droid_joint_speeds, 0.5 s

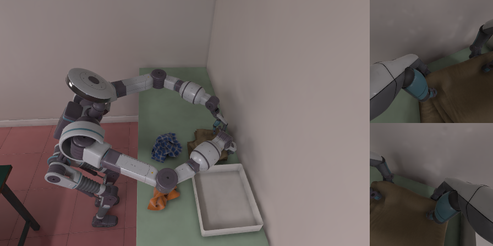R joints 107 27 -69 67 70 -69 46, 946 -68 66, -25 33 -91, 97 0 -26, 16, tips 21 40 153, 30 76 155, 6 76 154. L joints 122 30 -98 67 88 -58 45, 944 113 64, -26 -23 -94, -96 0 27, 18, tips 21 -38 153, 30 -77 155, 6 -77 154. Torso joints 351. Base. Camera 451 -1121 1371, 14 71 -69, 99 -13 6

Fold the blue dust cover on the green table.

[-0.02, 0.03, 0.00, 0.07, -0.10, 0.10, 0.05, 0.75, 0.000, -0.012, 0.000, 0.000, 0.012, 0.000, 0.000, 0.012, 0.000, 0.00, 0.03, -0.01, 0.07, -0.12, 0.11, 0.07, 0.74, 0.000, 0.011, 0.000, 0.000, -0.009, 0.000, 0.000, -0.011, 0.000, 0.000, 0.000, 0.000, 0.000]
